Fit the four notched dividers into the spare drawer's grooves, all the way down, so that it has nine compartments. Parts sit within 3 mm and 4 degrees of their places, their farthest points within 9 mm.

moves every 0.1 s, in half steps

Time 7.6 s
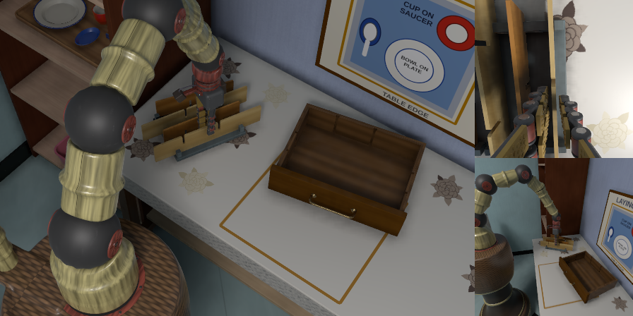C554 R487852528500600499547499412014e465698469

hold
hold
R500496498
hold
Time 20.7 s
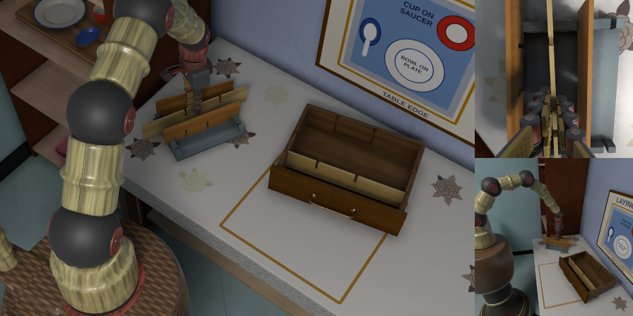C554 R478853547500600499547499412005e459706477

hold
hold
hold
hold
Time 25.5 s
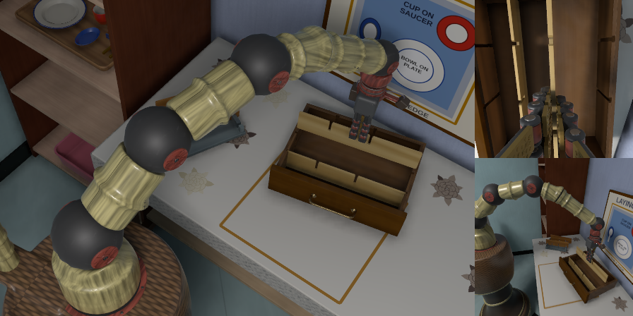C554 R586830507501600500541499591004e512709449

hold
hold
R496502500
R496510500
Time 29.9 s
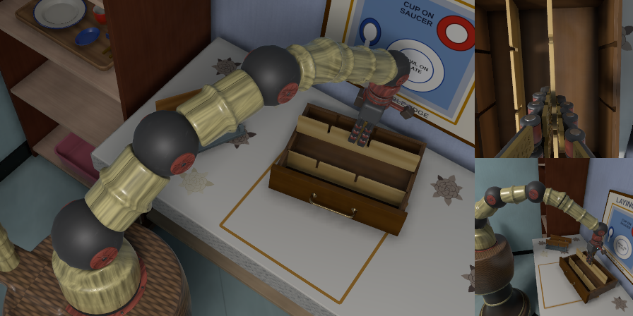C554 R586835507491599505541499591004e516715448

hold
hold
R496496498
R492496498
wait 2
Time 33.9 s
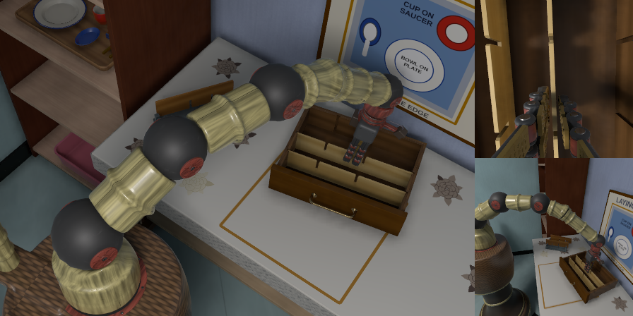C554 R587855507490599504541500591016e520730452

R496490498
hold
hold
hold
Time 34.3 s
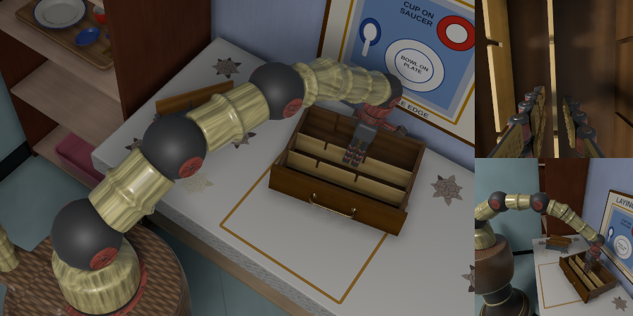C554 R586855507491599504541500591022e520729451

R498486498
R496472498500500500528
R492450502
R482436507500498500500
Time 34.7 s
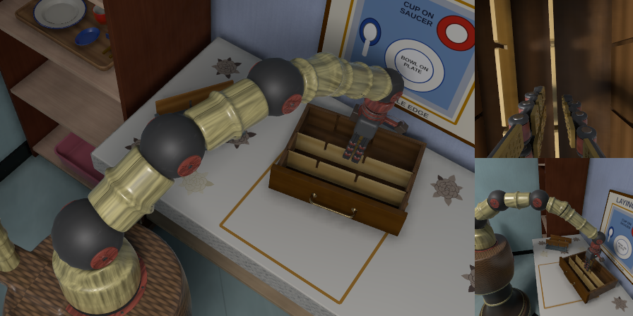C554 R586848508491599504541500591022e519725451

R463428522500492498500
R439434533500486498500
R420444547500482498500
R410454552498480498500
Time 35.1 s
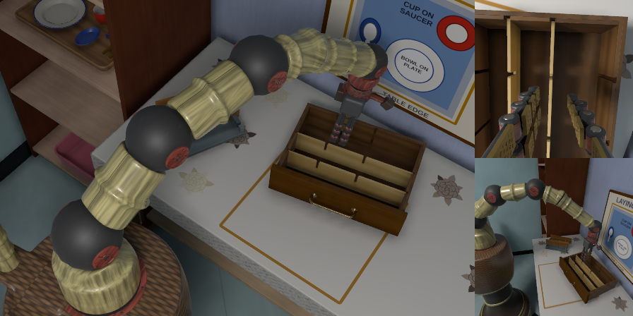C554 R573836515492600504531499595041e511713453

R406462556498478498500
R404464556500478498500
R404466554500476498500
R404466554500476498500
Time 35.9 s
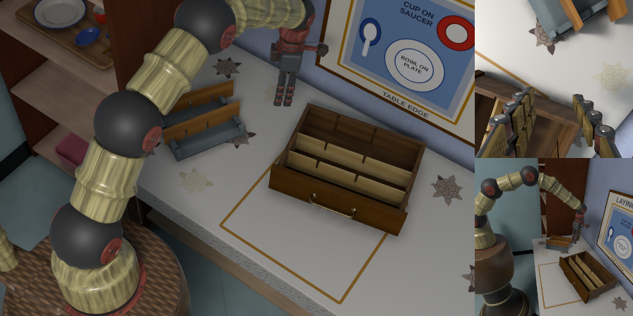C554 R534824539496600500498499600050e487699463

R404472558500476498500
R404478556500478498500
R404480556500478498500
R404484556502476500500
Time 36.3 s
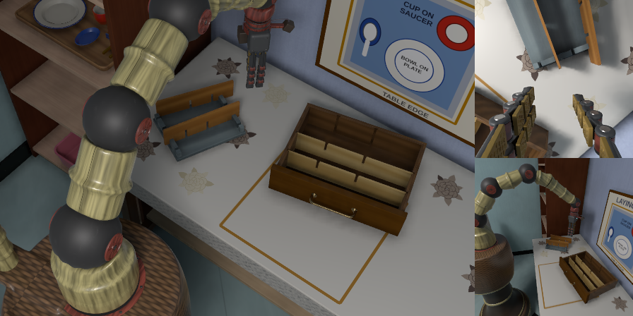C554 R514820551498600499481500598050e476697468

R404494556502476498500
R408508556502478498500
R418530550502482498500
R432548541502486500500
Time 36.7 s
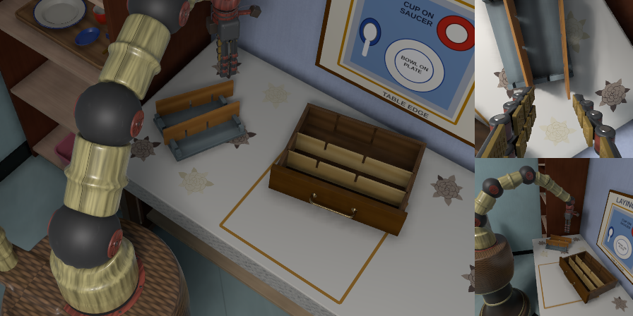C554 R498822561500600500468500595050e467700475

R455562526502490500500
R475560513502494500500
R490546502
R498526498
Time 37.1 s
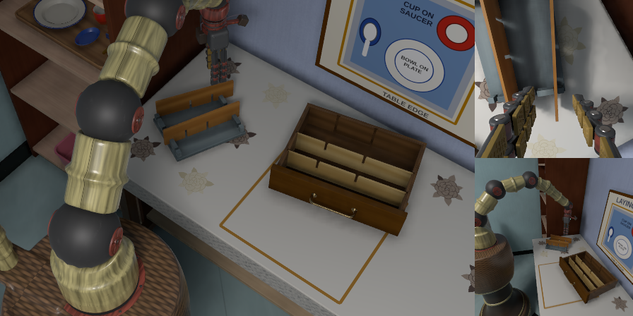C554 R491836565500600500463500593050e464707480

R500510498
R500502496
hold
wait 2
R502496496
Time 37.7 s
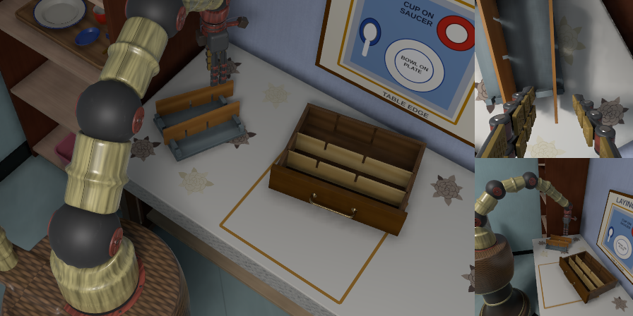C554 R491837565500600500464500593050e464708481

R504496496
R504496496
hold
R502496496
hold
R500496496500500500470
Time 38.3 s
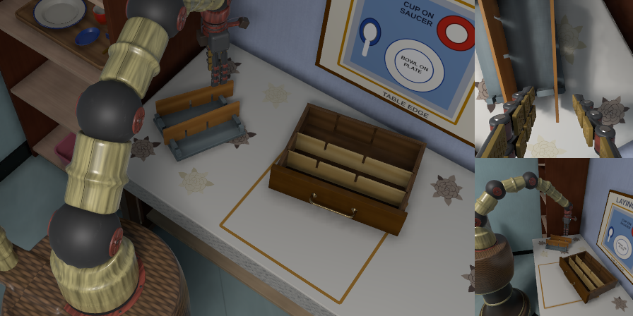C554 R491837565500600500464500593050e464708480

R496500496
R488506495
R478516489
R467522487500498500500
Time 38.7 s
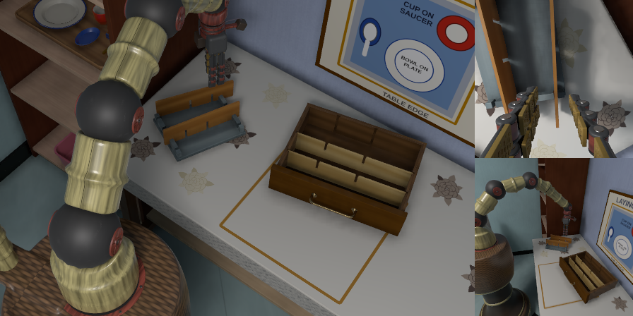C554 R489839564500600500464500593037e463708481

R463528486
R465530487498500500500
R476532489
R486530493
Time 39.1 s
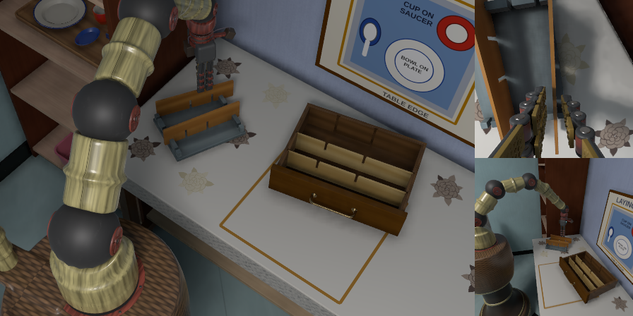C554 R482845562500600499463501593020e460710482

R494528494
R498524498
R500516498
R502510496
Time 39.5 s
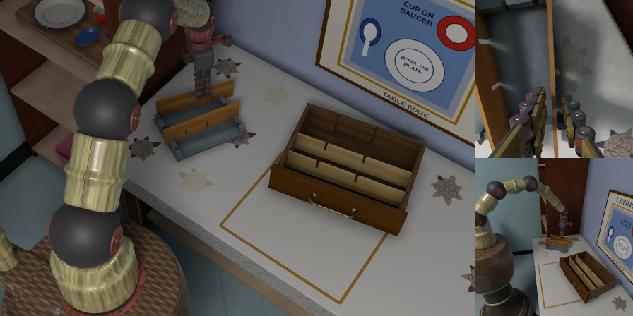C554 R481851562500600499463501593020e460714484

R502502496
hold
R500496498500500500480
hold
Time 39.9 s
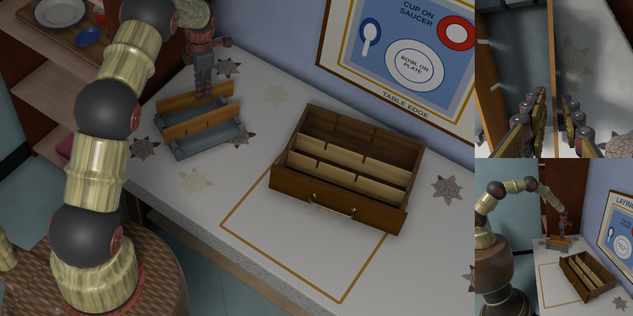C554 R481852562500600499463501593020e460714484

hold
hold
hold
hold
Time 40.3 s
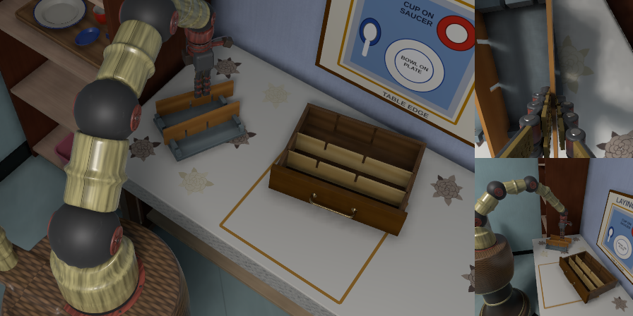C554 R481852562500600499463501593005e460714484

hold
hold
hold
hold
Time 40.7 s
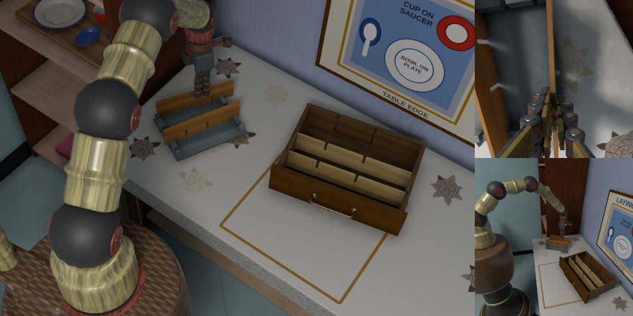C554 R481852562500600499463501593004e460714484

hold
hold
R502486498
R502476498
R502458496502500500500
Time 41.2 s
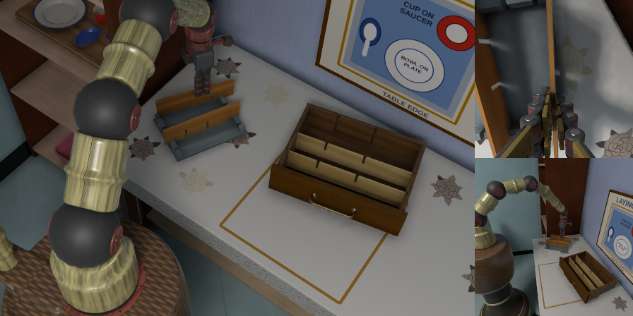C554 R481850562500600499463501593004e460713483

R502444494502502500500
R508424492502508502500
R516416489500514502500
R527422485500524502500
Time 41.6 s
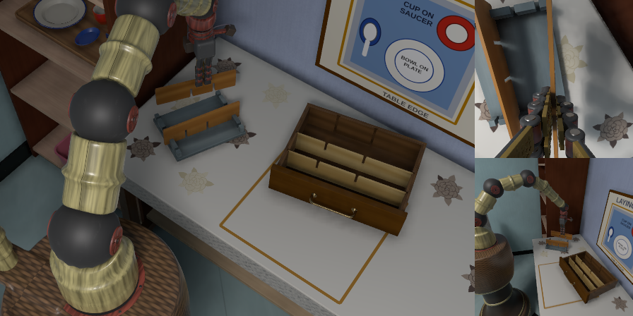C554 R482839561500600501466499594004e460704478

R535436478500532500500
R541454474500536500500
R543462472500538500500
R543470470500538500500
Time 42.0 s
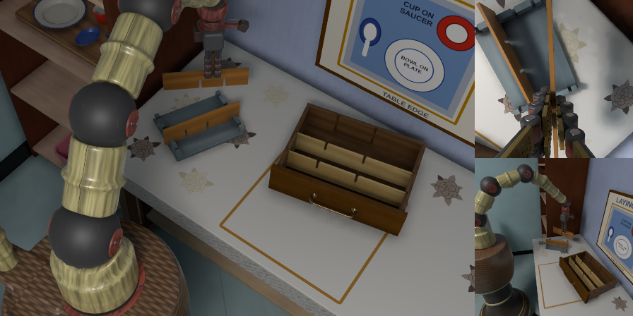C554 R491827557500600501492499600004e463697473

R547472470500538500500
R547476470500538500500
R549478468498540500500
R549480466498538500500
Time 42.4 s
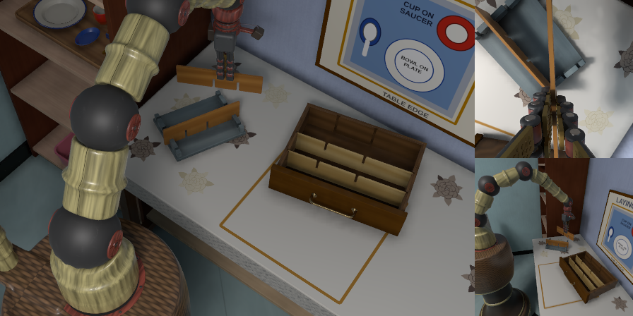C554 R500823551500600501520499598004e467694469

R551480466500538500500
R549486464500538500500
R549488464500538500500
R549490464500538500500
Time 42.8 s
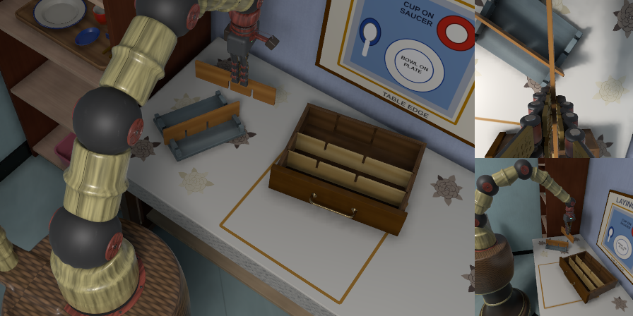C554 R510820544500600501546499589004e472691464

R551490464500538500500
R551492464500538500500
R551494464500538500500
R551494464500540500500
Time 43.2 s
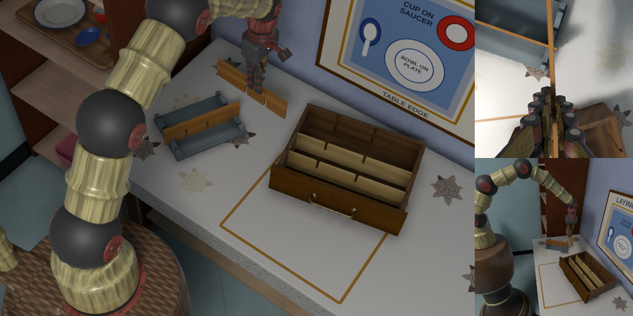C554 R521819537500600501568500573004e477690461

R551494464500538500500
R551494464500538500500
R551496464500538500500
R551496464500538500500
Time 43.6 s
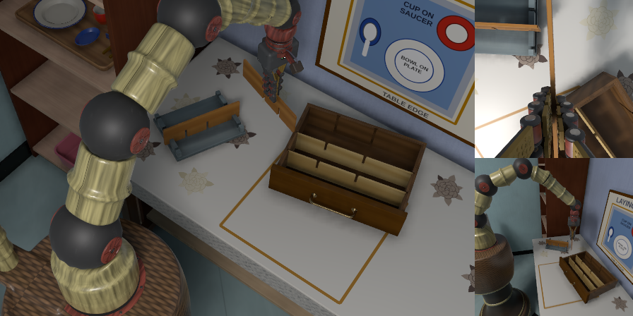C554 R531819531500600501586500551004e482690457

R551496464500538500500
R549498464500538500500
R549498464500538500500
R549500464500538500500
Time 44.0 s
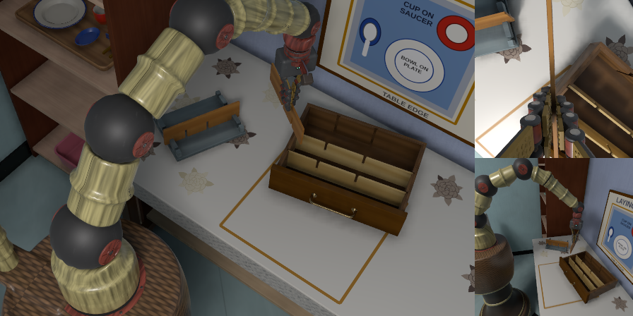C554 R540819524499600501596500530004e487690454

R549500464500538500500
R547502464500540500500
R547502464500540498500
R545502464500538498500
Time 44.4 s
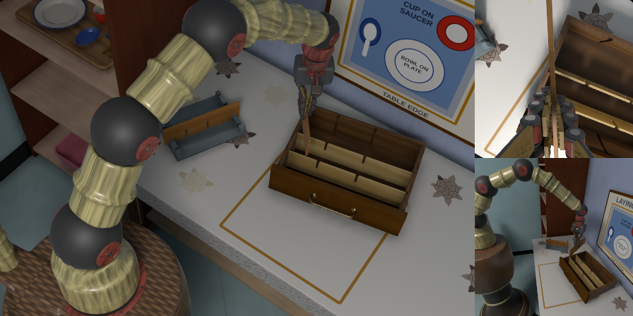C554 R552820517500600501600500498004e492691451

R543502466500538500500
R543506468500538500500
R541510470500536500500
R535522473500530500500
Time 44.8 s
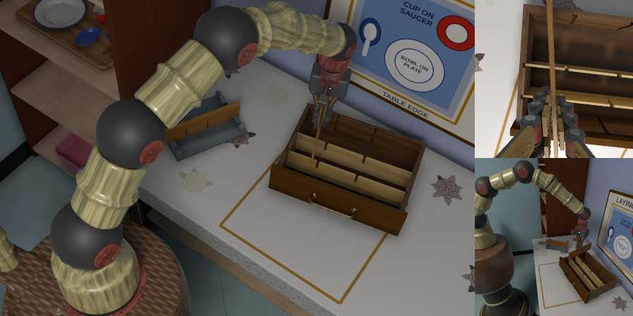C554 R561822510500600501596501472004e497694448

R525528479500524498500
R513528487500516498500
R504520496500508498500
R500508498
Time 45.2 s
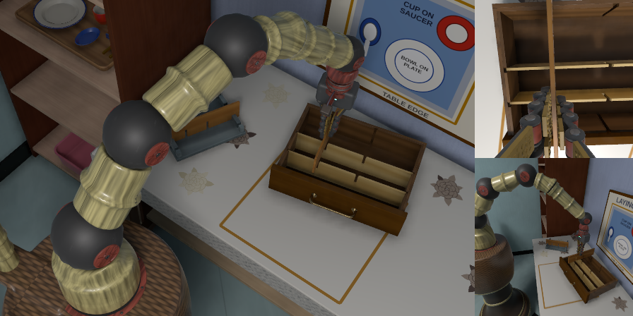C554 R565828507500600501591500460004e501697448

hold
hold
hold
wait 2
R496496502
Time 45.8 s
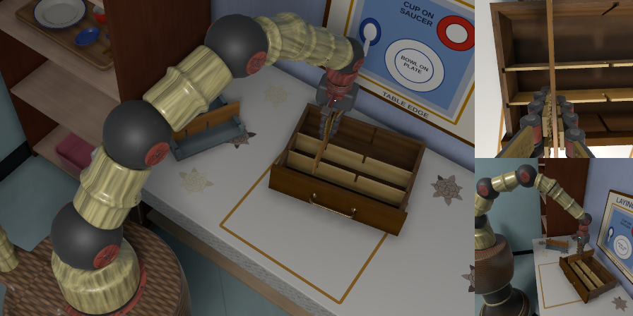C554 R566829507500600501591500460004e501698449

R494494502
hold
hold
hold
R496504500498500502500
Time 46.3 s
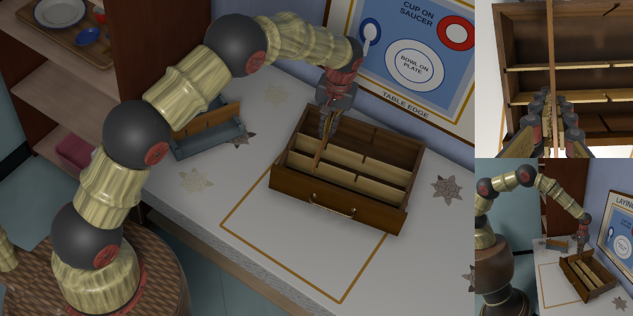C554 R565828508500600501592500460004e501698449

R496512502
R496520500498502502500
R496520498
R496518498
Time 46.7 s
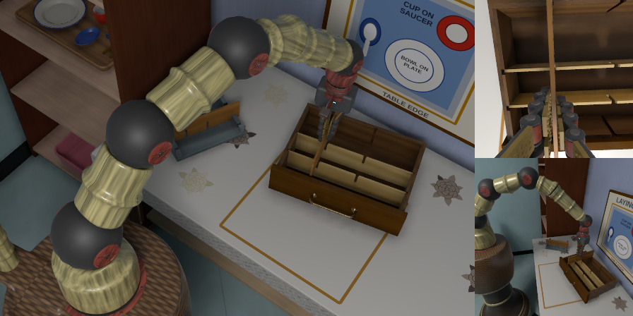C554 R565832508499600499591501459004e502701450

R498514498
R498514498
R498514498
R496516500
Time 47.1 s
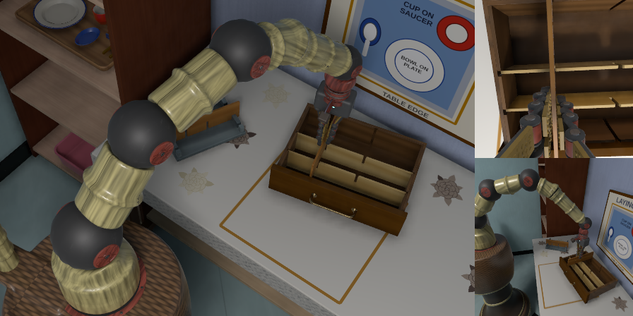C554 R565836508499600500591501459004e503703451

R496522498
R496534498
R496544498
R496552498
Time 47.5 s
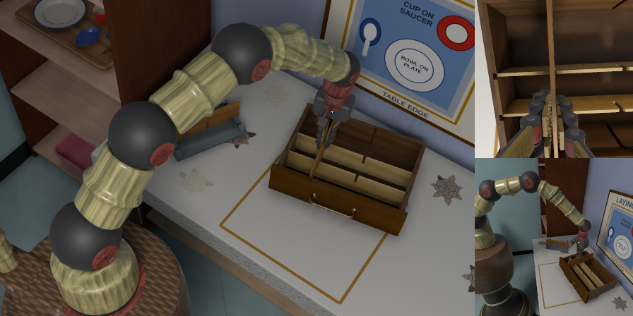C554 R565840508499600501591501459004e504706452

R496552498
R496548498
R494544498
R494538498
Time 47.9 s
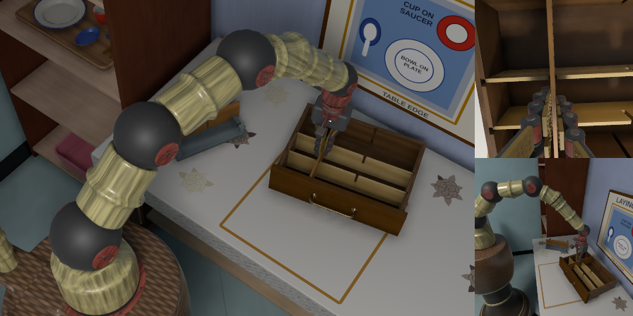C554 R565850508499600501591501459004e506711454

R494530498
R496520498
hold
hold
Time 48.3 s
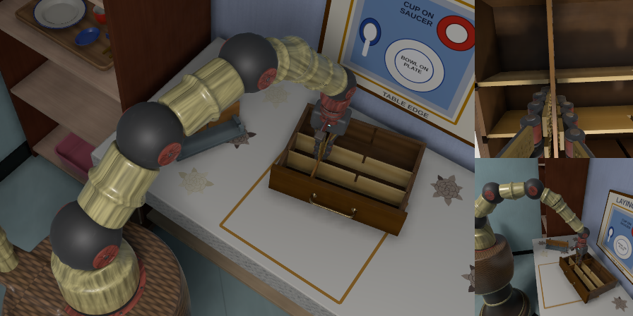C554 R565853508499600500591501459004e507714455

hold
R494502496500500500512
R494500496500500500516
hold
hold
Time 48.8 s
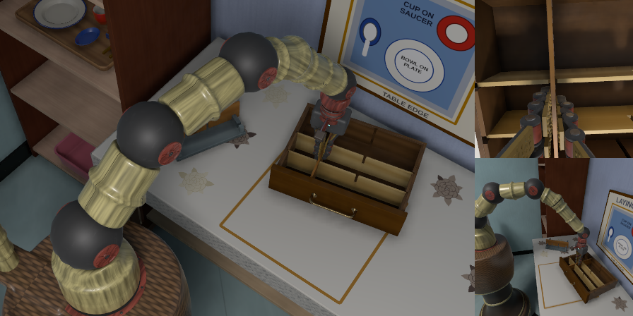C554 R565853508499600500591501459006e507713455

hold
R498494500
hold
hold
